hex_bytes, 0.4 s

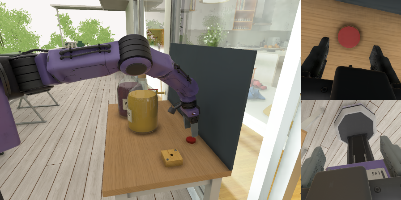R -252 39 112, 0 100 0, -60 0 -80, 94. L 193 408 710, 17 99 3, 21 0 -98, 70. Base. Camera 474, 0 34 94, 100 0 0

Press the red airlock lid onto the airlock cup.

8008008008008008000008017E19EE80080080040A800800800
